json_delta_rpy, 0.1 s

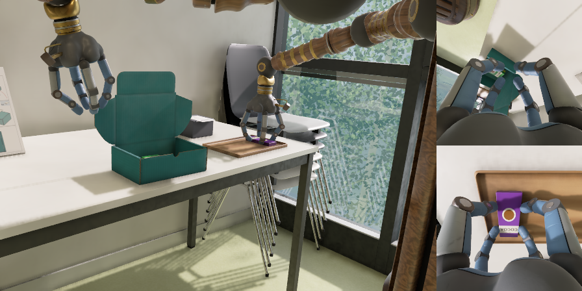R 779 -576 765, 0 0 -100, 70 71 0, 70, tips 0 -46 178, 44 1 178, 2 43 178, -45 -2 178. L 737 198 956, -1 -26 -96, 22 94 -26, 36, tips 0 28 179, 28 0 179, 0 -28 179, -27 0 179. Base. Camera -200 715 1128, 66 -71 -24, -72 -69 6

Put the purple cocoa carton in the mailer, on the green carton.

{"right": {"grip": 0.28}}
